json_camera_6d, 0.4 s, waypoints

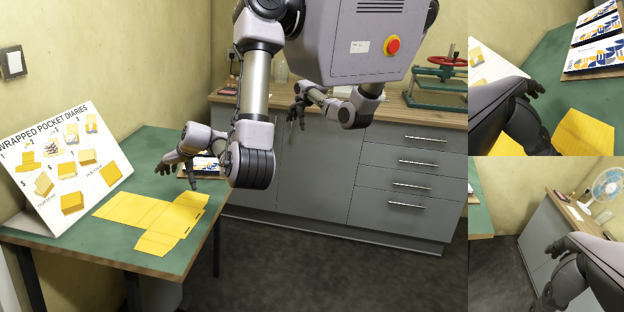R 279 -147 1629, -3 90 44, -37 -42 83, 96, tips 15 -12 123, 26 105 124, 5 106 125, -16 106 122, -40 102 103. L -172 78 1188, -3 90 44, 65 35 -68, 96, tips 15 24 118, 27 -115 119, 5 -116 120, -17 -116 116, -42 -111 97. Base. Camera 1518, 3 -90 -44
{"right": {"position": [0.279, -0.147, 1.629], "rotation": [-0.929, 0.137, -0.345, -0.370, -0.417, 0.830], "gripper": 0.096, "thumb": [0.015, -0.012, 0.123], "index": [0.026, 0.105, 0.124], "middle": [0.005, 0.106, 0.125], "ring": [-0.016, 0.106, 0.122], "little": [-0.040, 0.102, 0.103]}, "left": {"position": [-0.172, 0.078, 1.188], "rotation": [0.762, -0.262, 0.592, 0.647, 0.351, -0.677], "gripper": 0.096, "thumb": [0.015, 0.024, 0.118], "index": [0.027, -0.115, 0.119], "middle": [0.005, -0.116, 0.120], "ring": [-0.017, -0.116, 0.116], "little": [-0.042, -0.111, 0.097]}, "base": [0.000, 0.000, 0.000]}

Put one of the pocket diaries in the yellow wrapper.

{"right": {"position": [0.279, -0.147, 1.630], "rotation": [-0.929, 0.137, -0.345, -0.370, -0.417, 0.830], "gripper": 0.096, "thumb": [0.015, -0.012, 0.123], "index": [0.026, 0.105, 0.124], "middle": [0.005, 0.106, 0.125], "ring": [-0.016, 0.106, 0.122], "little": [-0.040, 0.102, 0.103]}, "left": {"position": [-0.144, 0.038, 1.256], "rotation": [0.920, -0.143, 0.366, 0.392, 0.413, -0.822], "gripper": 0.096, "thumb": [0.015, 0.020, 0.120], "index": [0.027, -0.111, 0.120], "middle": [0.005, -0.114, 0.120], "ring": [-0.017, -0.116, 0.116], "little": [-0.041, -0.111, 0.098]}, "base": [0.000, 0.000, 0.000]}
